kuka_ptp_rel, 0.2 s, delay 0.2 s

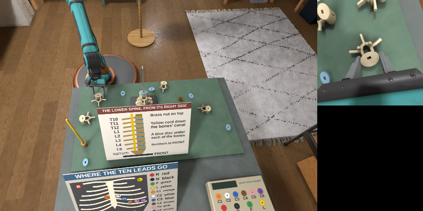R joints -57 -19 135 -13 42 -151, 330 360 28, 33 24 -91, 59 -81 0, 47. Base. Camera 672 1024 989, -45 -29 -84, -60 80 4

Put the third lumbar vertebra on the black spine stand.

PTP_REL {A1 -1.12, A2 -0.64, A3 -2.93, A4 0.21, A5 3.71, A6 0.33}
GRIP(43.1)
